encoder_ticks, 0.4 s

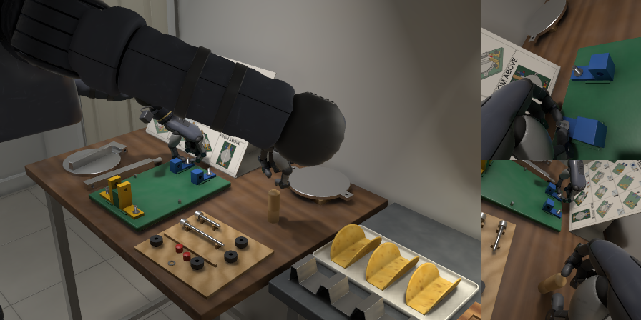R joints 62 45 -87 89 98 -44 -48, 509 -140 131, 0 0 -100, 19 98 0, 14, tips 18 26 107, 18 67 108, 6 44 74, -10 40 66, -22 39 59. L joints 23 41 -45 83 60 -41 -22, 518 221 27, -1 -1 -100, -73 68 0, 3, tips 18 -33 107, 18 -58 108, 7 -45 63, -10 -43 56, -22 -42 51. Torso joints 920. Base. Camera -164 -884 699, 55 70 -46, 79 -61 0
2748,2563,1060,3061,3162,1548,1502,14,18,26,107,18,67,108,6,44,74,-10,40,66,-22,39,59,2305,2514,1538,2998,2732,1576,1793,3,18,-33,107,18,-58,108,7,-45,63,-10,-43,56,-22,-42,51,920,0,0,2048

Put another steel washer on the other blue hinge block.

2748,2563,1060,3061,3162,1548,1502,14,17,26,107,18,67,108,6,44,73,-10,40,65,-21,39,59,2305,2514,1538,3001,2729,1574,1796,10,18,-27,107,18,-65,108,7,-44,64,-10,-43,57,-22,-42,51,920,0,0,2048
